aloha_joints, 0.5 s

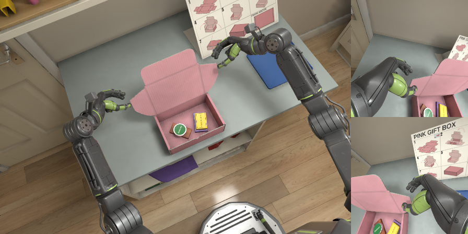R joints 66 21 -27 57 62 -71 44, 697 -147 1062, -1 77 -64, 96 -17 -23, 39, tips 15 19 124, 24 74 125, 6 74 125, -10 40 66, -21 39 59. L joints 66 26 -21 53 65 -74 36, 695 225 1064, 1 -78 -63, -96 -19 22, 39, tips 15 -20 125, 24 -74 125, 6 -74 125, -10 -40 66, -21 -39 59. Torso joints 440. Base. Camera 227 152 1867, 38 -8 -92, -40 -91 -9
[1.151, 0.459, -0.375, 0.925, 1.141, -1.295, 0.625, 0.41, 0.015, -0.020, 0.125, 0.024, -0.074, 0.125, 0.006, -0.074, 0.125, -0.010, -0.040, 0.066, -0.021, -0.039, 0.059, 1.150, 0.370, -0.472, 1.000, 1.086, -1.245, 0.772, 0.41, 0.015, 0.019, 0.124, 0.024, 0.074, 0.125, 0.006, 0.074, 0.125, -0.010, 0.040, 0.066, -0.021, 0.039, 0.059, 0.440, 0.000, 0.000, 0.000]

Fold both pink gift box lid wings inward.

[1.134, 0.425, -0.390, 0.939, 1.111, -1.260, 0.663, 0.33, 0.015, -0.026, 0.125, 0.024, -0.070, 0.125, 0.006, -0.069, 0.125, -0.010, -0.040, 0.067, -0.021, -0.040, 0.060, 1.133, 0.343, -0.482, 0.990, 1.067, -1.212, 0.777, 0.32, 0.015, 0.024, 0.124, 0.024, 0.070, 0.125, 0.006, 0.070, 0.125, -0.010, 0.040, 0.066, -0.021, 0.039, 0.059, 0.440, 0.000, 0.000, 0.000]
